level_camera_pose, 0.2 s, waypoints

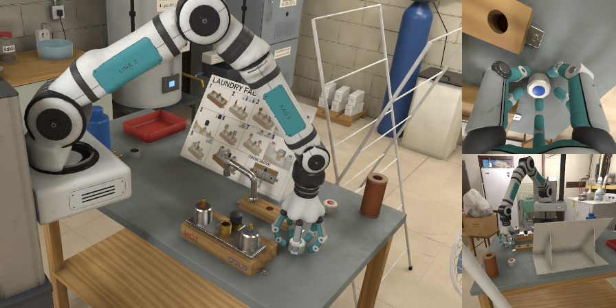R 220 736 976, 0 100 0, 33 0 -94, 58, tips 0 -37 147, 35 -11 146, 22 30 147, -21 30 146, -35 -11 147. Base. Camera 1609, 3 45 89, 100 -6 0
R555684494500600500533500406058t500500500i500500500m500500500r500500500l500500500 B500500500

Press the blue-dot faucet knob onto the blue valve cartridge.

R555684494500600500533500406051t500505500i496501500m497496500r502496500l505502500
